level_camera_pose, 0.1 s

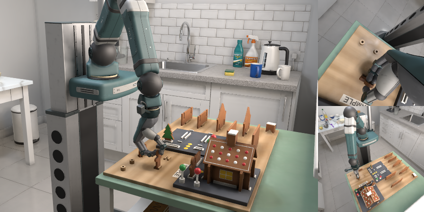R -5 444 947, 49 80 -35, -65 60 47, 7, tips 12 14 113, 19 34 105, 5 37 103. Base. Camera 489, 1 28 96, 100 -2 0
R499611487549580465435560547007t500500500i500500500m500500500 B500500500

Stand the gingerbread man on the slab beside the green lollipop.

R499611487549580465435560547001t496506500i500501500
